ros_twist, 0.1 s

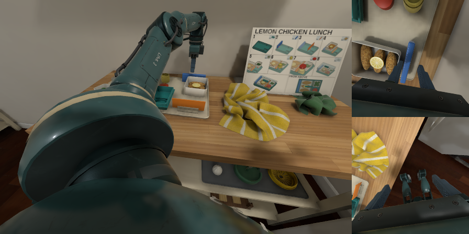R 416 -18 247, 0 0 -100, 0 -100 0, 110. L 513 593 83, -1 1 -100, 68 73 0, 40. Base. Head 58 42. Camera 74 71 321, 39 63 -67, 85 -53 0

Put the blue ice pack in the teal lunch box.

right_twist: {linear: {x: 0.000, y: 0.000, z: 0.000}, angular: {x: 0.00, y: 0.00, z: 0.00}}
right_gripper: {position: 0.110}
left_twist: {linear: {x: 0.003, y: -0.024, z: -0.037}, angular: {x: 0.00, y: 0.00, z: 0.00}}
left_gripper: {position: 0.025}
cmd_vel: {linear: {x: 0.000, y: 0.000}, angular: {z: 0.00}}
head: {pan: 0.00, tilt: 0.00}
